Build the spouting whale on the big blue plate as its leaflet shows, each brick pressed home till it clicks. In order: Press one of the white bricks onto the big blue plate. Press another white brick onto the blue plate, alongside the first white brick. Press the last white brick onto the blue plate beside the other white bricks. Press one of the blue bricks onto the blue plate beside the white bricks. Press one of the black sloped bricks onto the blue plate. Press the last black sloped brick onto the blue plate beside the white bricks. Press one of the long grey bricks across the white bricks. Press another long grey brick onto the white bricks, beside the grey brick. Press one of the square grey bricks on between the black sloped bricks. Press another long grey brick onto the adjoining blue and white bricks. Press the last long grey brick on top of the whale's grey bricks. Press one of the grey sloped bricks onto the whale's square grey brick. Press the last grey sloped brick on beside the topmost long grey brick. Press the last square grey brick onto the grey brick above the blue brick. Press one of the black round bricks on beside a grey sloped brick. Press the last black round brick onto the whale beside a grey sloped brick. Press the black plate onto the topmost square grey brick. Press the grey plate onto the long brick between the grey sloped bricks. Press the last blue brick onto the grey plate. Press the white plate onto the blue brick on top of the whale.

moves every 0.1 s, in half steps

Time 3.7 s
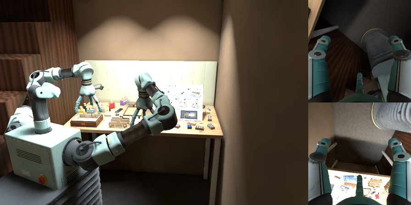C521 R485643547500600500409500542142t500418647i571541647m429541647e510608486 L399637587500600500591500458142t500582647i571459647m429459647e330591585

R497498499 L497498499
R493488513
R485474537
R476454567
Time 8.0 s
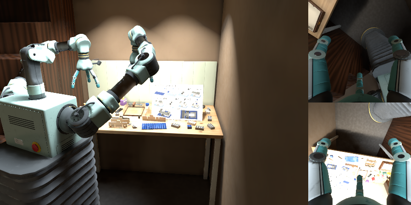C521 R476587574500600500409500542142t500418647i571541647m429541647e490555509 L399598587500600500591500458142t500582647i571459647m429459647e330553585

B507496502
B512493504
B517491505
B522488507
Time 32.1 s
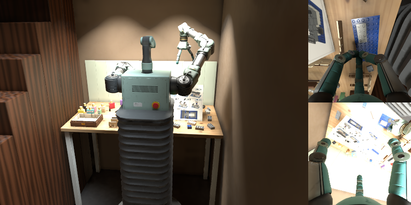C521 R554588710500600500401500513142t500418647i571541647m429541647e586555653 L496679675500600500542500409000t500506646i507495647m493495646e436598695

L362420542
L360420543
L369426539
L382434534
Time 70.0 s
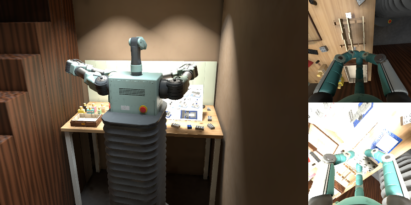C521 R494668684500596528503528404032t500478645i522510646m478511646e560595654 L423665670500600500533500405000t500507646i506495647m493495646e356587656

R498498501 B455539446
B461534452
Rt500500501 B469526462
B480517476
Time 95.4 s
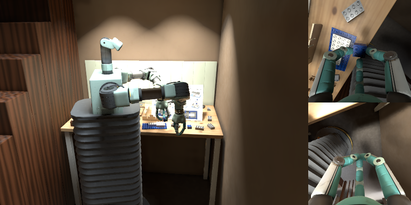C521 R538693610500600500561500421000t500493646i505505647m492505647e531599549 L514683650512599504578493438030t500525646i522487646m484491644e487613714

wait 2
B498500505
B492499518
B483498536
B476496552
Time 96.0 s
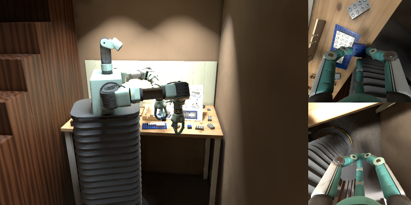C521 R537693613499600500563500422000t500493646i505505647m492505647e530599553 L511683653511599504580494441030t500525646i522487646m484491644e478613716

L490494498 B471496562
B470496565
B473496559
B480496546
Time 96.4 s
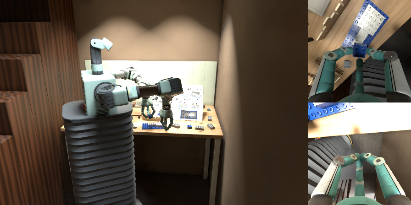C521 R516692631500600500577500436000t500493646i505505647m492505647e524599569 L484683665511599506590493457030t500525646i522487646m484491644e444613721

B488498527
hold
hold
hold
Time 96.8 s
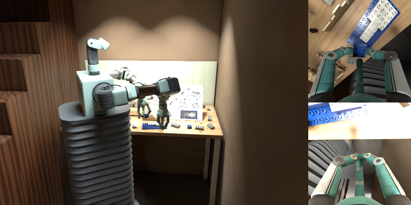C521 R513693634500600500580500440000t500493646i505505647m492505647e522599573 L478683666510599507592493461030t500525646i522487646m484491644e436613720

hold
hold
hold
hold
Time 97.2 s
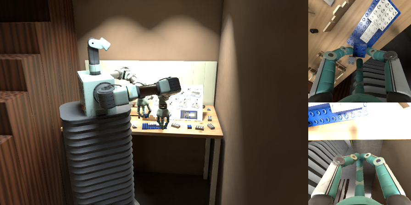C521 R512693634500600500580500440000t500493646i505505647m492505647e522599573 L478683666510599507592493461030t500525646i522487646m484491644e436613721

hold
hold
hold
hold
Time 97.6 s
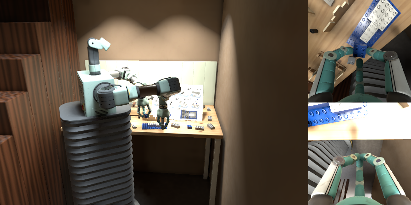C521 R513693634500600500580500440000t500493646i505505647m492505647e522599573 L479683666510599507592494461030t500525646i522487646m484491644e436613720

hold
L496520497500526500500
L495542496500554500500
L494556497500572500500
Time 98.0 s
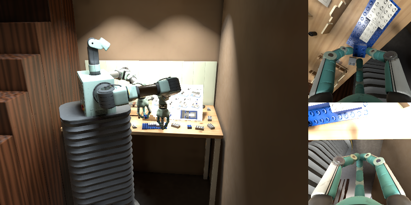C521 R512693634500600500580500440000t500493646i505505647m492505647e522599573 L478686666511599506587494451030t500525646i522487646m484491644e435614721

L494552497502572499500
L496536497502554499500
L496520497502534499500
L498508496
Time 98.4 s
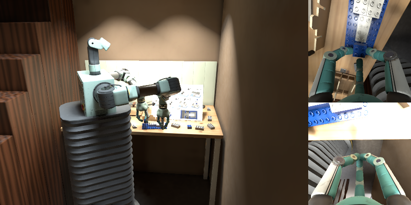C521 R513693634500600500580500440000t500493646i505505647m492505647e522599573 L478693666512599503566494425030t500525646i522487646m484491644e434616721

hold
hold
hold
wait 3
L498502501500504500500
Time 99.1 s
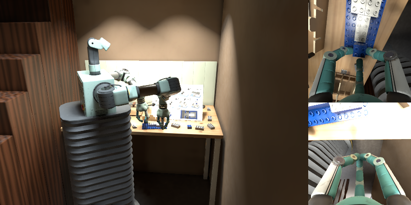C521 R513693634500600500580500440000t500493646i505505647m492505647e522599573 L478694666512599502564494424030t500525646i522487646m484491644e434616721

L496506502500508500500
L496514502
L497518499
L499520498
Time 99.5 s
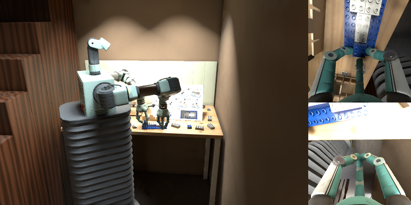C521 R513693634500600500580500440000t500493646i505505647m492505647e522599573 L477696667512599502562494422030t500525646i522487646m484491644e433617721

L499520498
L499516498
L501512497
L503508496
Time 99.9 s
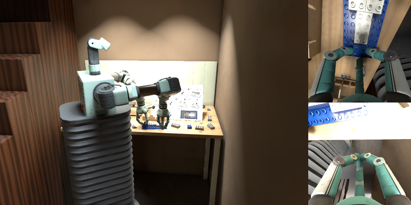C521 R513693634500600500580500440000t500493646i505505647m492505647e522599573 L478699667512599502562494421030t500525646i522487646m484491644e433619721

L504506498
Ri496498497 L503504496
L502500495
hold
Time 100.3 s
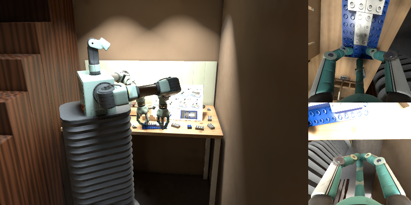C521 R513693634500600500580500440000t500494646i506506647m492505647e522599573 L478700667512599502562494421030t500525646i522487646m484491644e433620721

hold
hold
L498498501
L499498503
Ri495497498 L498498505
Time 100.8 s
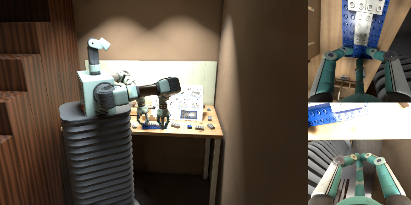C521 R513693634500600500580500440000t500494646i506506647m492505647e522599573 L478700667512599502562494421030t500525646i522487646m484491644e433620721

L499498503
L499498498
hold
L499498494
hold
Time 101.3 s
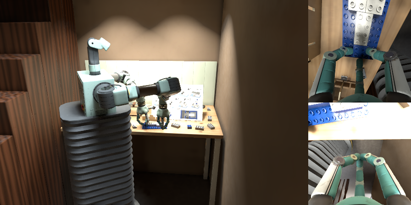C521 R513693634500600500580500440000t500494646i505506647m492505647e522599573 L478700667512599502562494421030t500525646i522487646m484491644e433620721

hold
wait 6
L498496496t500498499i498502499
Lt500501500i499500500
L498494496t500502500i501499500m499499500
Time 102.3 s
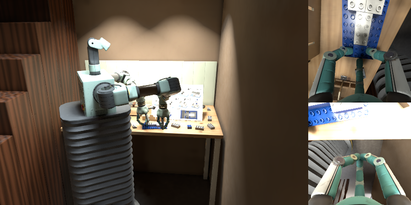C521 R513693634500600500580500440000t500494646i505506647m492505647e522599573 L478700667512599502562494421030t500526646i522487646m484491644e433620721

L499492498t500503500i503499500m497498500
L499484498t500502500
L499474498t500501500m497498500
Ri495496497 L499466498i500501500m495497501
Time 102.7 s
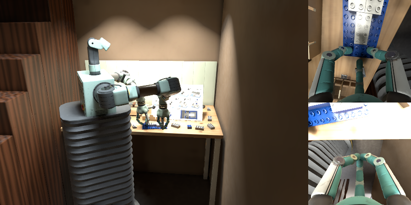C521 R513693634500600500580500440000t500494646i505506647m492505647e522599573 L478699667512599502562494421036t500528646i525486646m482489644e433619721

L499462498i499500500m495497502
L498470496m496498502
Lm497499501
Li501500500
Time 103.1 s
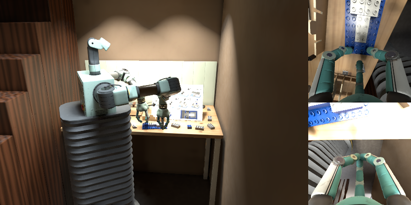C521 R513693634500600500580500440000t500494646i505505647m492505647e522599573 L478694667512599502562494421039t500529646i524486646m477487646e433616721

Lm499499500
hold
L499498498
Lt500495500i496502500m504502500
L502498499499500503500
L504500498500500504500t500495500i496502500m504502500
